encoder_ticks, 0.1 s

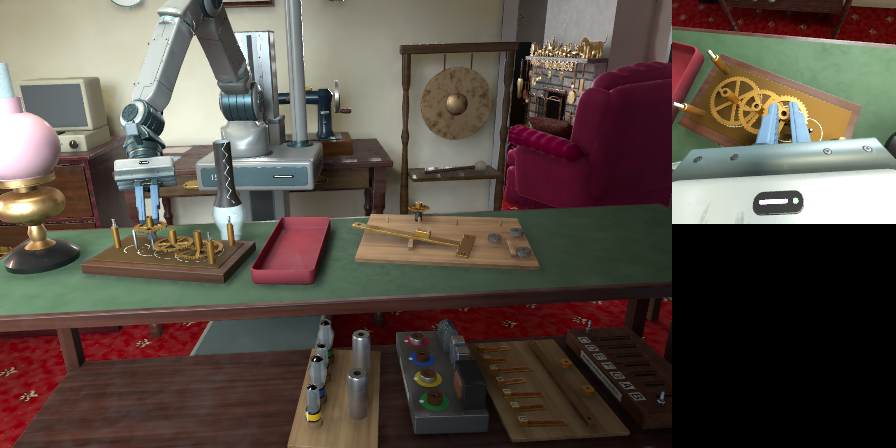R joints 1 39 -12 107 102 27 59, 694 -37 96, 65 23 -73, 34 -94 0, 13. Torso joints 495. Base. Camera 1589 400 398, -94 -8 -33, -7 100 -3
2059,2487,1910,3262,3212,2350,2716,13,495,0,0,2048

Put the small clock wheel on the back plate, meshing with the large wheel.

2059,2491,1911,3262,3221,2352,2707,0,495,0,0,2048
